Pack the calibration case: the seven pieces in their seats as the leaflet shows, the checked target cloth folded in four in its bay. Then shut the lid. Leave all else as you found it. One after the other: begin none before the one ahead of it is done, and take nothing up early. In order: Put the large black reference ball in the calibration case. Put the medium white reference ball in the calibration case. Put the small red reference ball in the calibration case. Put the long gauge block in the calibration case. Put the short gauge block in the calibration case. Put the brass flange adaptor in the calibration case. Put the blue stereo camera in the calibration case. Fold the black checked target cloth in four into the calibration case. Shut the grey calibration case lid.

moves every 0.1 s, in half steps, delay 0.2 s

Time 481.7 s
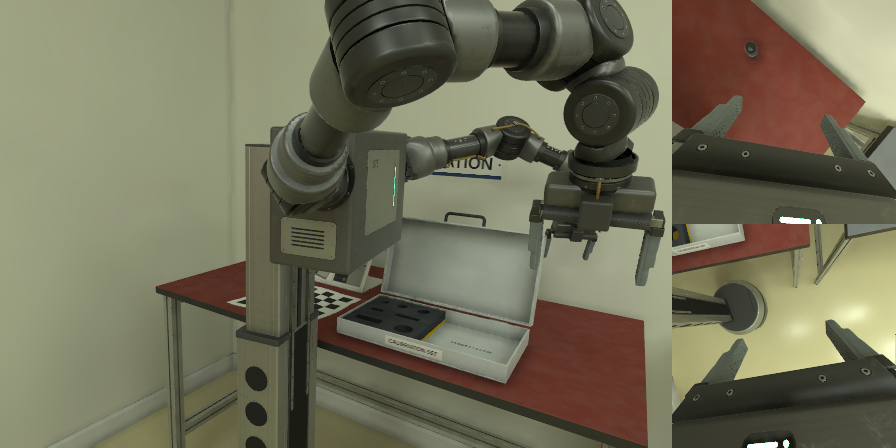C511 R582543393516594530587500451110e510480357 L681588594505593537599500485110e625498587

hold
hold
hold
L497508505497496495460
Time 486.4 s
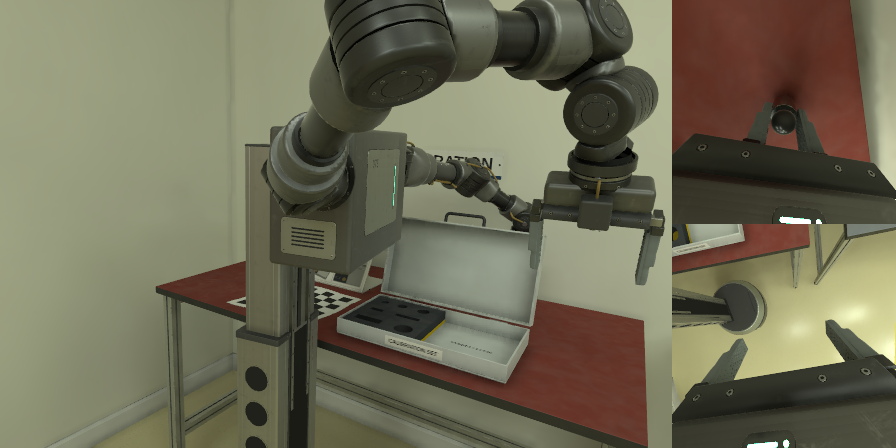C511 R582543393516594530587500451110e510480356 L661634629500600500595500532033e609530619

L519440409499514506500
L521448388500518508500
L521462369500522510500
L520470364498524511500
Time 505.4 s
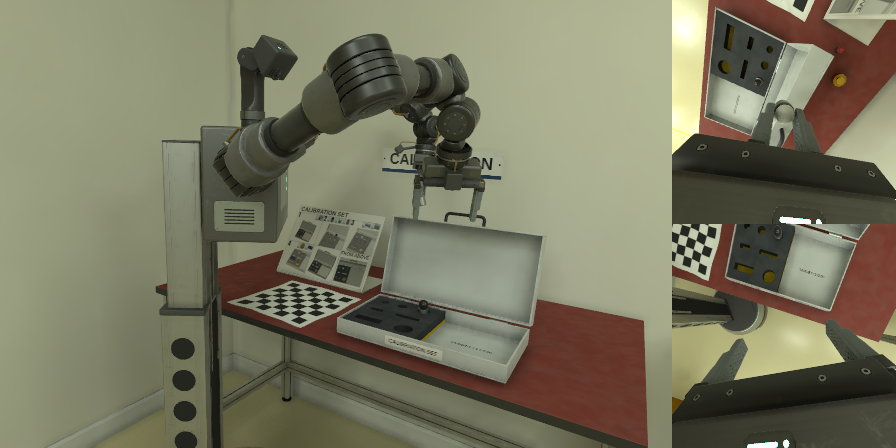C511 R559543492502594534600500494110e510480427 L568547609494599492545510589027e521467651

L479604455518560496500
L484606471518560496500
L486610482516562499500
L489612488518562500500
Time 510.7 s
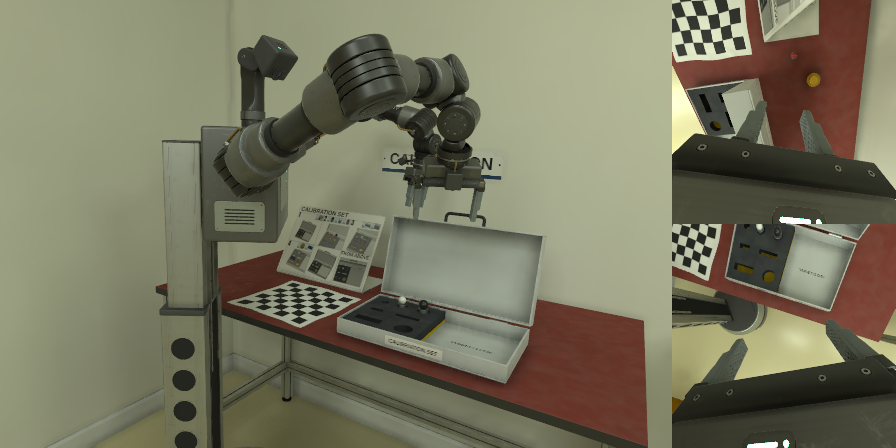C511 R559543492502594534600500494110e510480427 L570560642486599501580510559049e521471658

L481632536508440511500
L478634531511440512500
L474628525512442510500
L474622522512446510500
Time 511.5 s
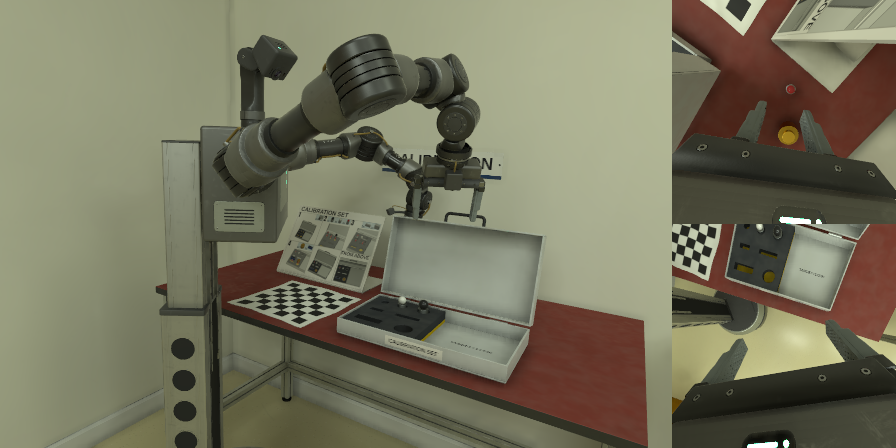C511 R559543491502594534600500494110e510480427 L561608655472596498513506599049e529507670

L487540509506484501500
L492516502504492499500
L496504501
hold
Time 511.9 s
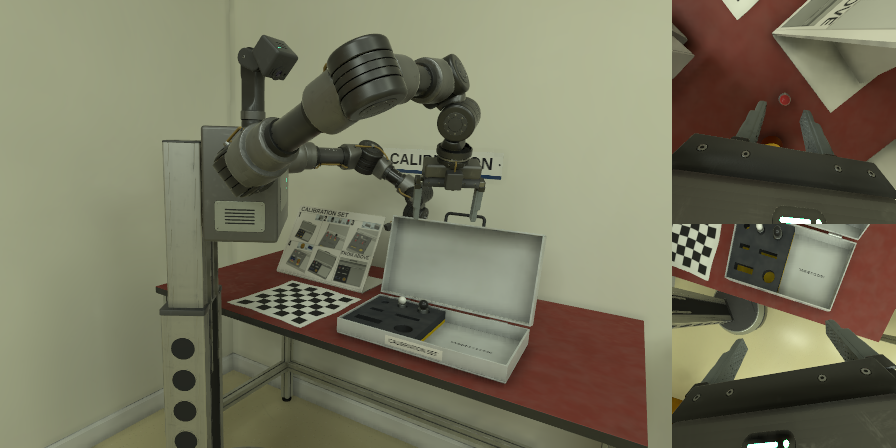C511 R559543492502594534600500494110e510480427 L558621657469595498495500600049e529519670

hold
L500500500
hold
hold
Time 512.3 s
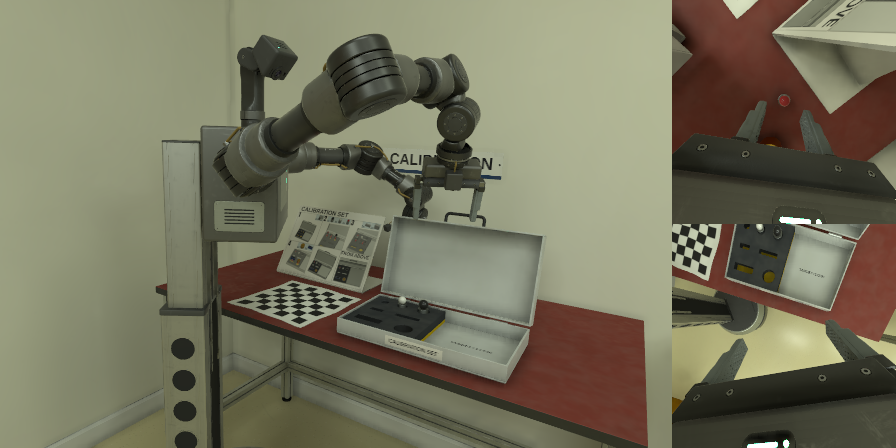C511 R559543492502594534600500494110e510480427 L557621657470595498495500600049e529519671

L498512500
L494528501
L490544502
L490554502
L488550500e498542500
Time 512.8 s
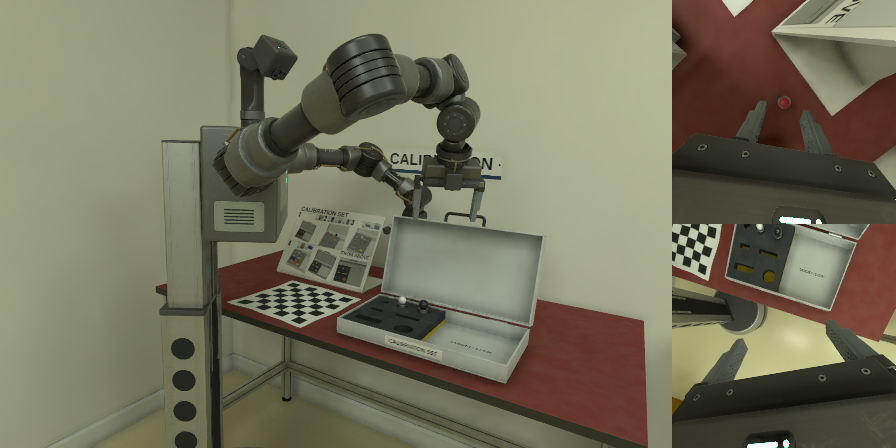C511 R559543491502594534600500494110e510480427 L557624657470595498495500600049e529521671

L490536500e495540505
L494518499e497522505
Le500508502
hold
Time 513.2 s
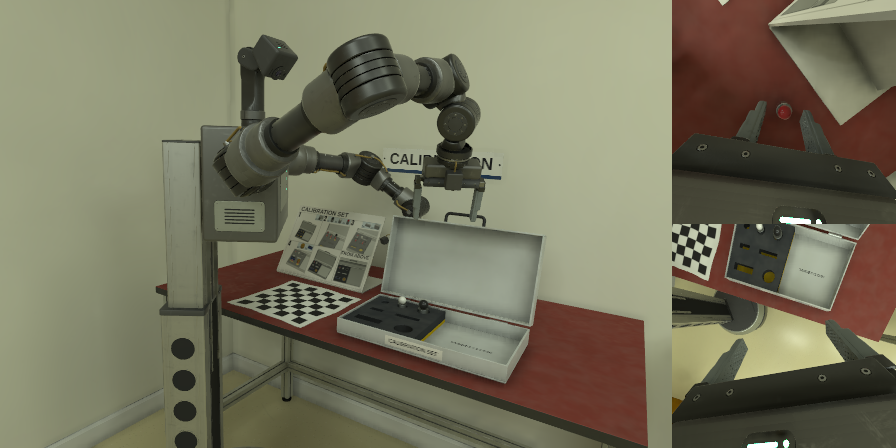C511 R559543492502594534600500494110e510480427 L555633658469595498495500600049e528529671

L500498500500500500463
L500500500
hold
hold
hold
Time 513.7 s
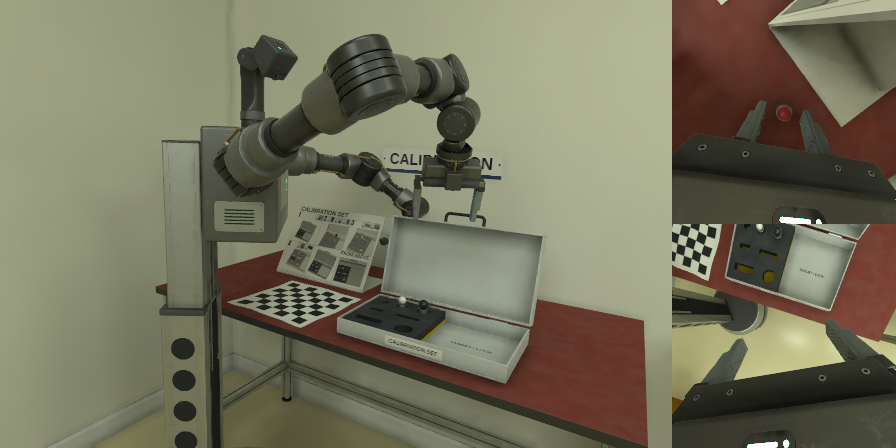C511 R559543491502594534600500494110e510480427 L555633658469595498495500600042e528529671

hold
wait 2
L502486502
L505470505
L512442510498506500500
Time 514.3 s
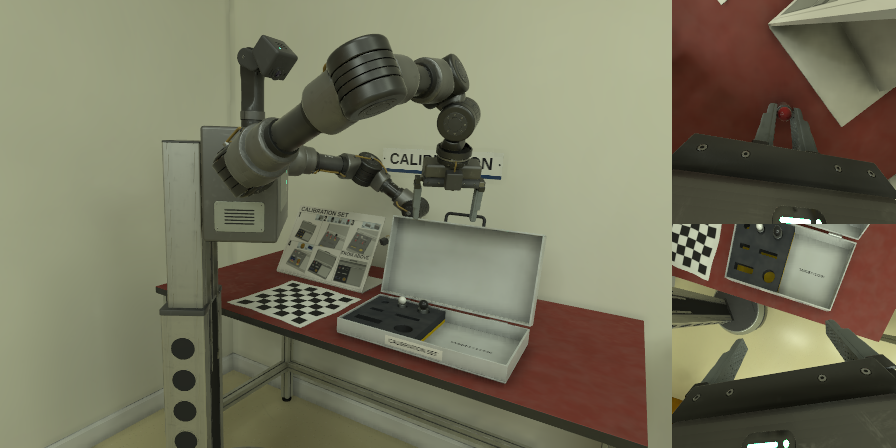C511 R559543492502594534600500494110e510480427 L555633658469595498495500600021e528530671

L517418513494514501500
L525400522488526500500
L527396531484540499500
L527406535479552498500
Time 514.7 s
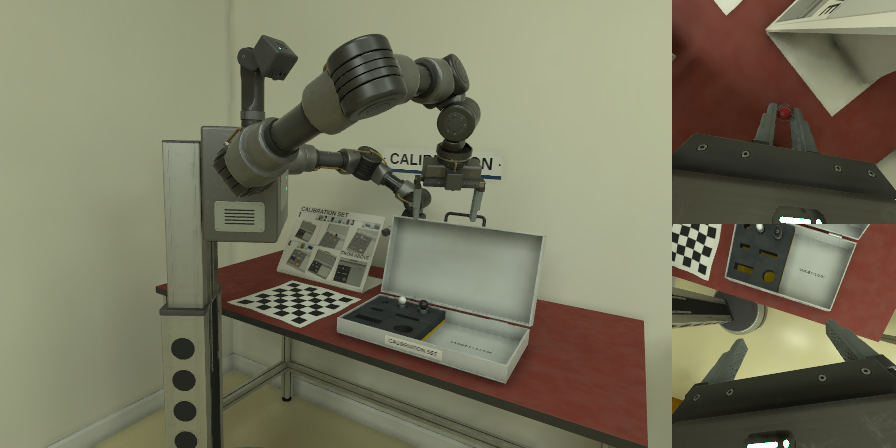C511 R559543492502594534600500494110e510480427 L557620660469595498502503600021e528519672

L525420534477560498500
L516428521477562496500
L507426505481558496500
L486424478489546496500e479428508
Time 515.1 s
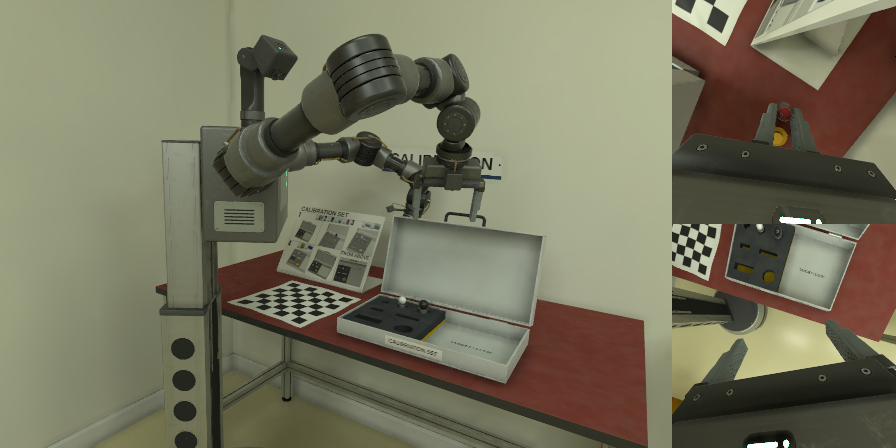C511 R559543492502594534600500494110e510480427 L563602667469595495538517591021e528507671

L466420454495536495500
L446422425501524496500
L433428407507514495500
L423440399509510496500e473434499
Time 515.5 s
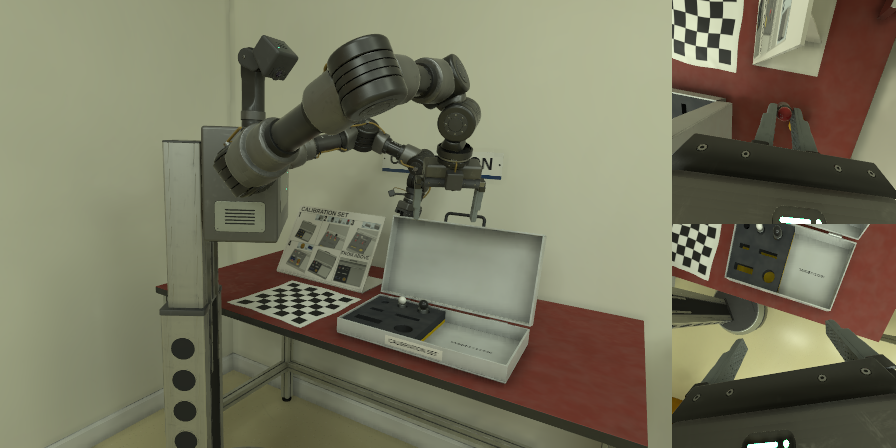C511 R559543492502594534600500494110e510480427 L559587661472596497564521574021e522493675

L414452397509510496500e483438485
L408466394508510498500e495454474
L406480394508512500500
L420504394506520499500
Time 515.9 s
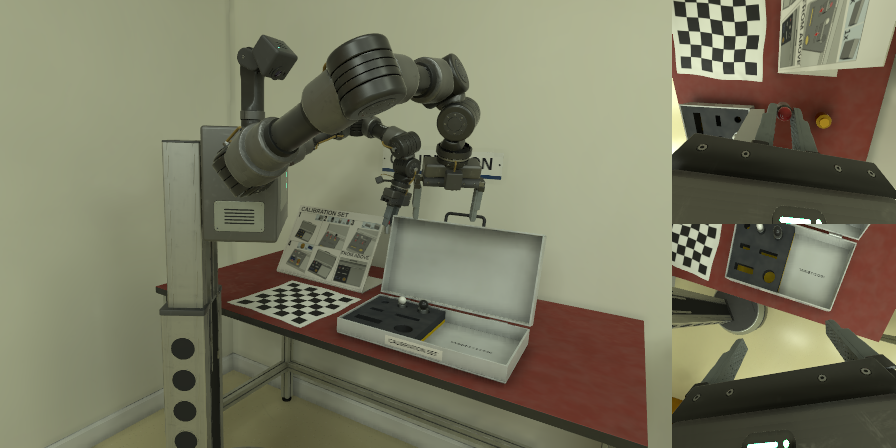C511 R559543492502594534600500494110e510480427 L546576643476597505570514570021e518483674

L442530395505528497500
L478564398505538497500
L511590404505546495500
L539606417505550495500e570566372
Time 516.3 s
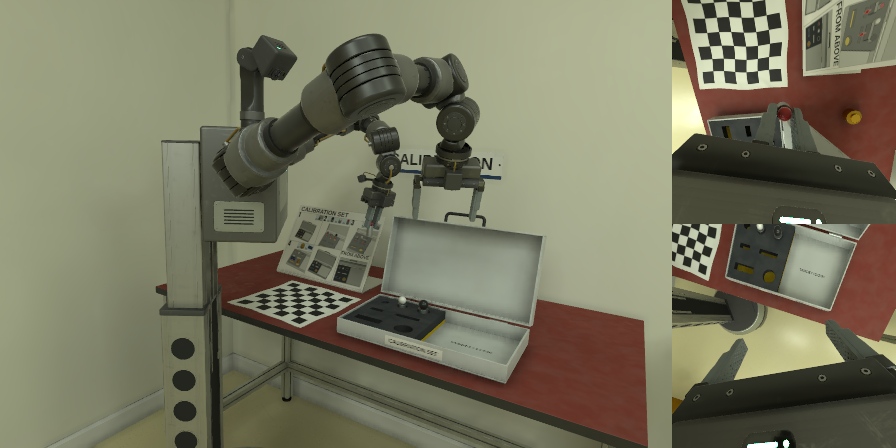C511 R559543492502594534600500494110e510480427 L530576623479597514580509560021e523480664

L551610429505548495500e555570379
L549606439505544495500
L543600449505538495500
L533590459505530495500e520580429
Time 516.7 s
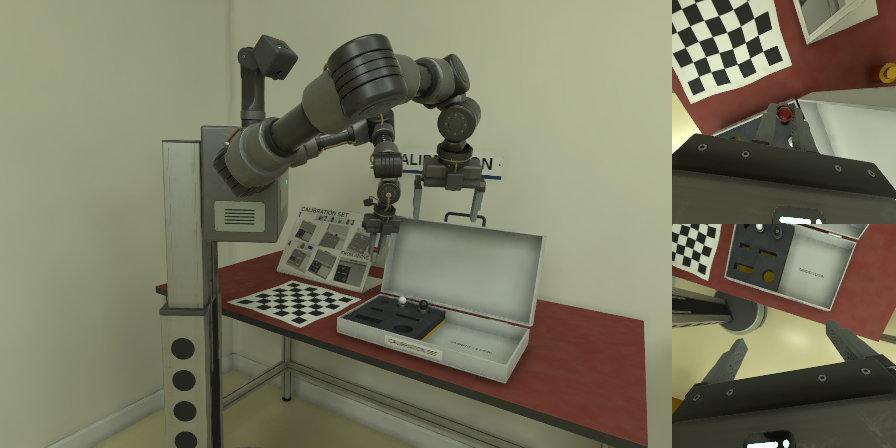C511 R559543491502594534600500494110e510480427 L535596606487596523595505531021e537492638

L524580467505524495500e513574442
L512560479505514495500
L506540489503508495500
L501520496
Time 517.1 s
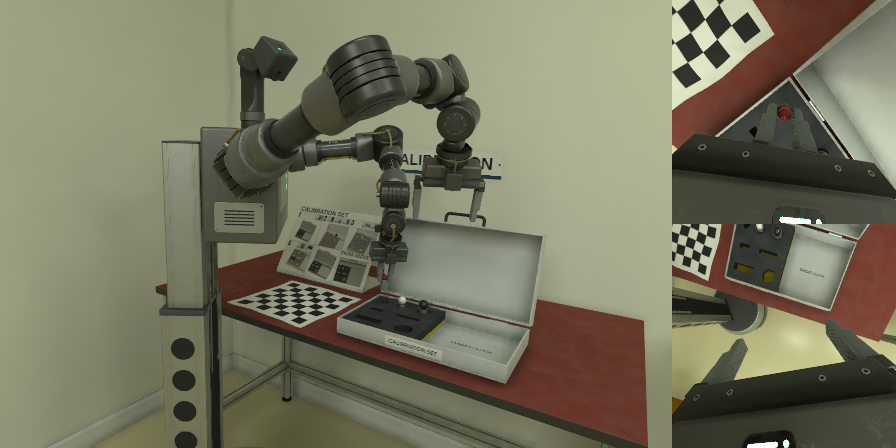C511 R559543491502594534600500494110e510481427 L542614597495596529600502509021e542508622

L500508498
hold
hold
hold
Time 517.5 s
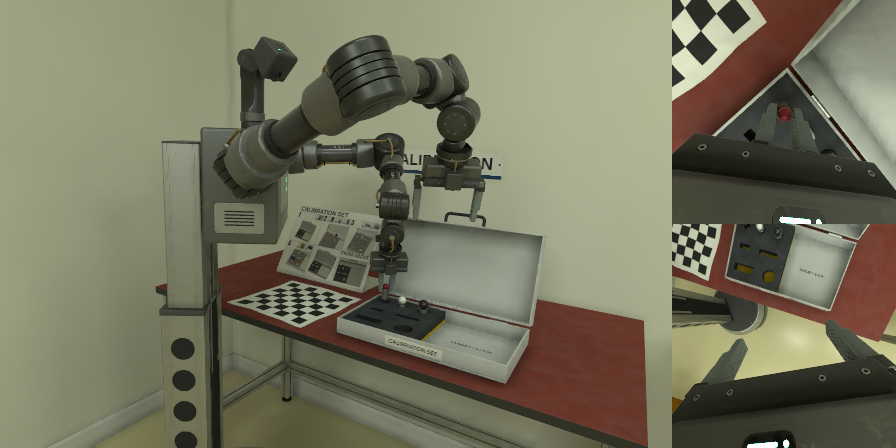C511 R559543491502594534600500494110e510481428 L543620595498595531600500505021e542513618

L500508500
L502518500
L502528500
L502532500
L500532498
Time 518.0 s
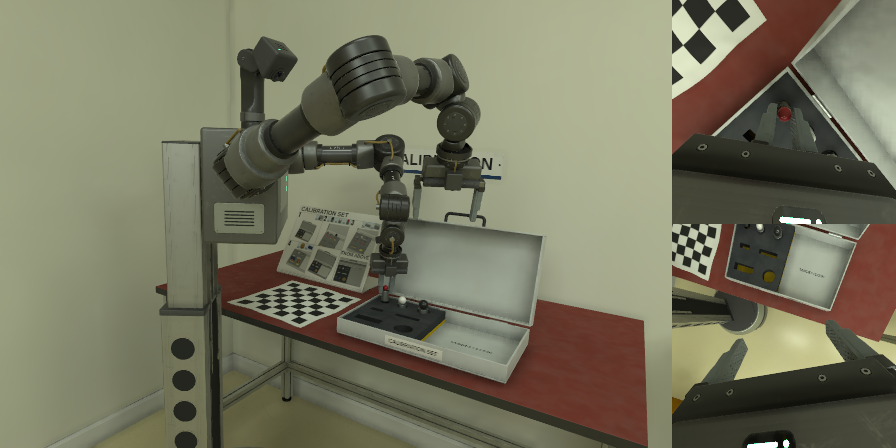C511 R559543491502594534600500494110e510481428 L543622595498595531600500505021e542514618

L500526498500500500513
L500516500
hold
hold
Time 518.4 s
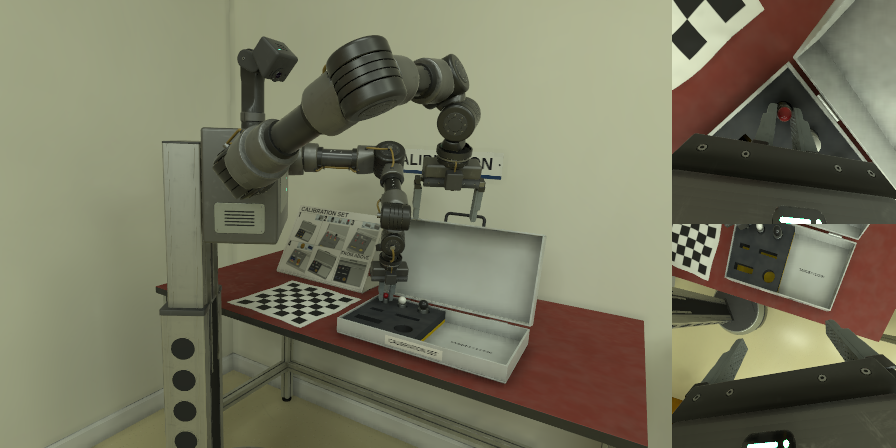C511 R559543491502594534600500494110e510481428 L543628594498595531600500505021e543519617

hold
hold
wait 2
L500486498
L500470498
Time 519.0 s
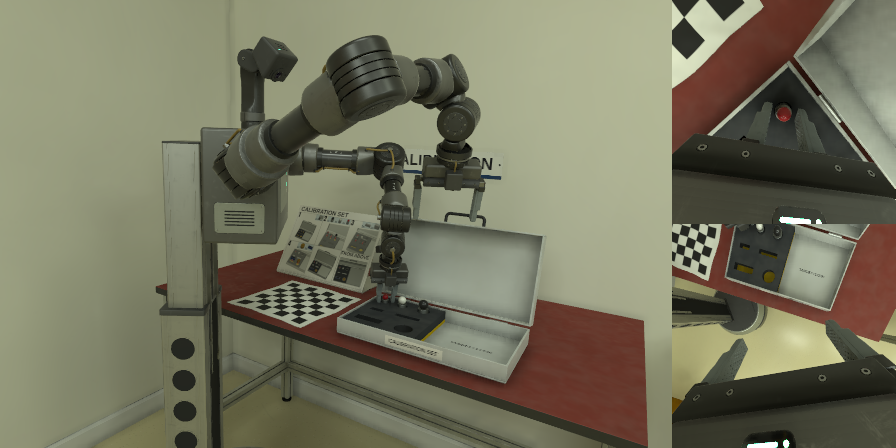C511 R559543491502594534600500494110e510481427 L543629595498595531600500505034e543520617

L498440498498498500500
L492416502496498503500
L486396511493496507500
L480386522492494512508
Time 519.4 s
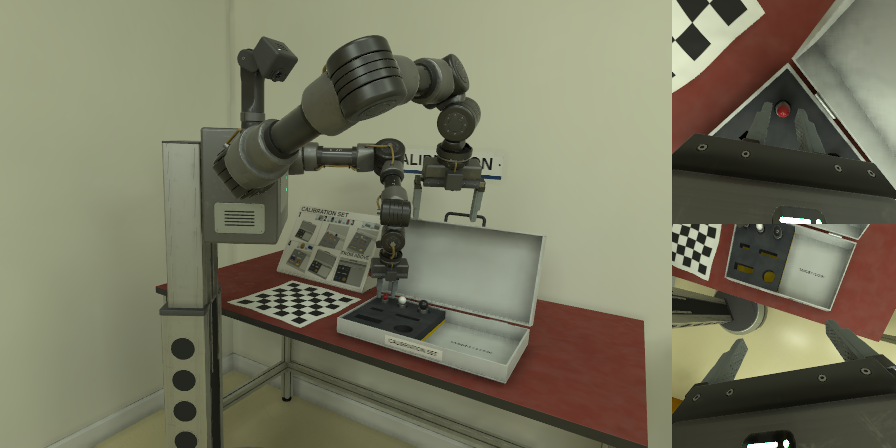C511 R559543491502594534600500494110e510481428 L543622594498595530600500506034e543515618

L474380536491492514500e477402580
L468380545489492516500e467404592
L462378554485490519500e454410609
L461380563485490519500
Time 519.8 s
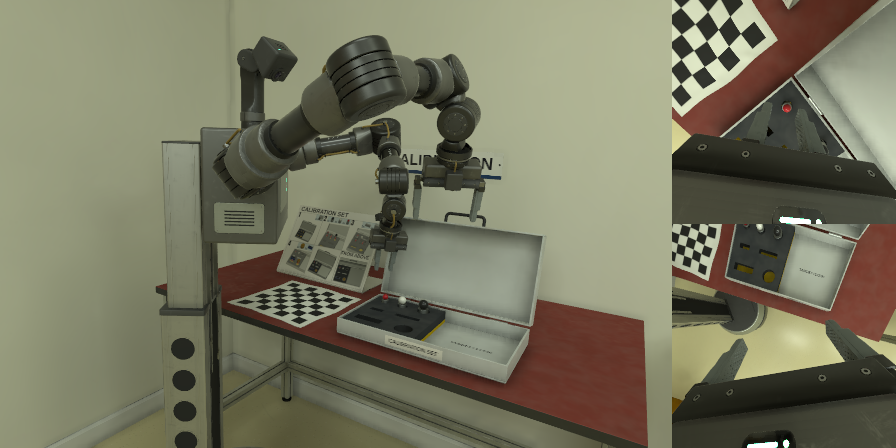C511 R559543491502594534600500494110e510480427 L539597599490597524599508510042e538492635

L469382578485486519500e429422616
L479394592487484517500e416420611
L503418607488480511500e417444604
L526444619493476504500e427474594
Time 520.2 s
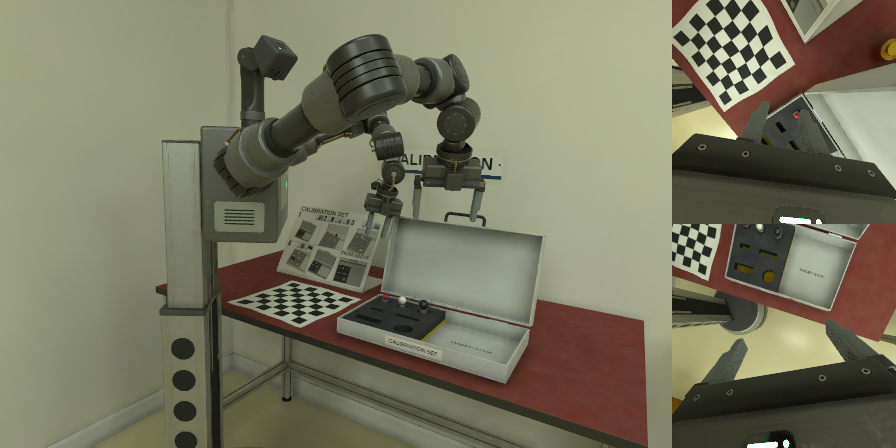C511 R559543491502594534600500494110e510480427 L533576610479597514597519515042e529480652

L551480624497474495500e448502578
L571512622502476487500e469518557
L585536620503476483500e485532546
L588548613504476481500e495544538
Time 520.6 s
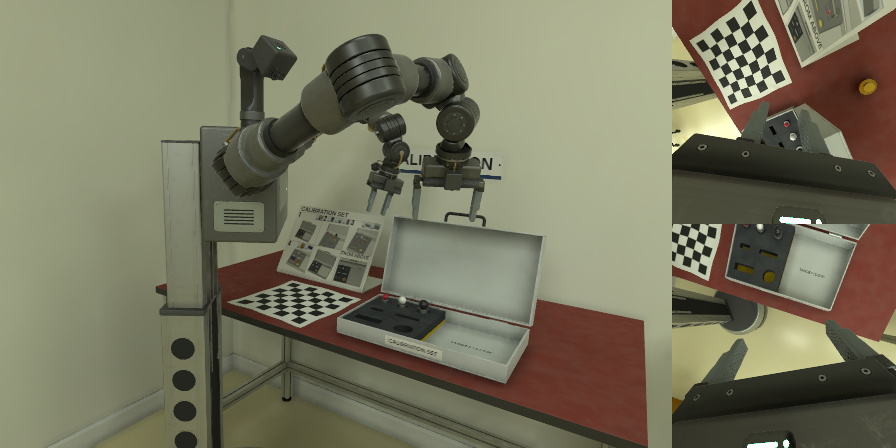C511 R559543492502594534600500494110e510480427 L537564633475597504593523528042e514473672

L589556609504476479500e499552537
L587562607500476480500
L586570605496478478500
L585576599494480479500e505582534
